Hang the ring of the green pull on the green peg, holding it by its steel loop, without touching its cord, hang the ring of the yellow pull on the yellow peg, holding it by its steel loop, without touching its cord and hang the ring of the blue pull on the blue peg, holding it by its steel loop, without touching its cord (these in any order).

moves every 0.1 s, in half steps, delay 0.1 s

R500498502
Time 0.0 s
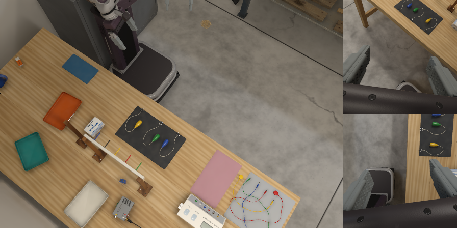C570 R455779433536591479458495409094e427672490 L508794481497568426400500504094e499688540

L500498502 B502501500
L500498502 B508503500
B517505500
B525507500
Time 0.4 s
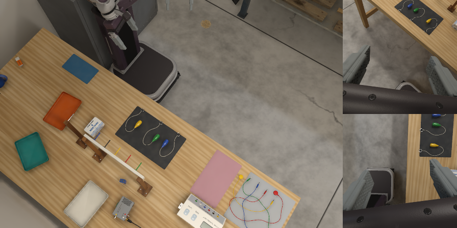C570 R456778433536591479458496409094e428672490 L509793481497568426400500504094e500688540

B534510500
B541512501
B548514501
R504500500 B553516500
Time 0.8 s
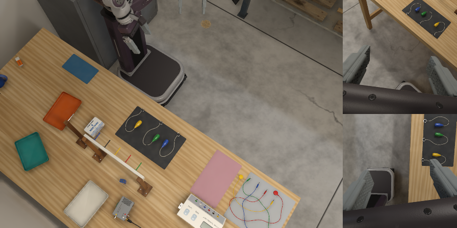C570 R472778427536591479458496409094e442672485 L525794475497568426400500503094e514688535

B557518500
B561519501
B565520501
B566520500
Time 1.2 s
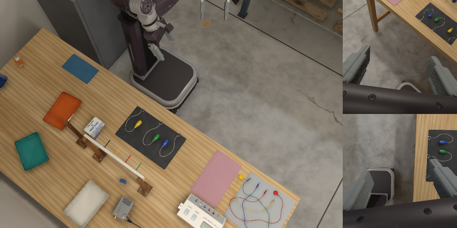C570 R498778419536591479458495409094e466672477 L550794467498568426400500503094e538688527

B568520500
B568520501
B565520501
B562519501
